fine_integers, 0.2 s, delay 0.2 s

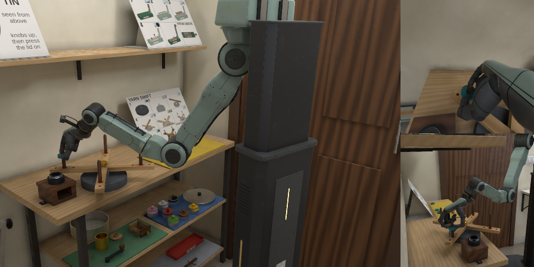R 621 433 941, 8 42 -91, 98 -19 0, 21, tips 23 28 129, 23 83 130, 8 53 82, -14 50 73. Base. Camera -822 855 1504, 75 -59 -30, -61 -79 2
62118,43265,94108,-21753,-17967,-4784,2115,2304,2800,12916,2258,8330,13047,832,5319,8163,-1363,4996,7294,0,0,0

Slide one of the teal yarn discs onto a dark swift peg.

62084,43224,89881,-21759,-17958,-4815,1772,2323,3027,12776,2282,7987,12934,834,5318,8175,-1361,4994,7305,-6,-1,-3
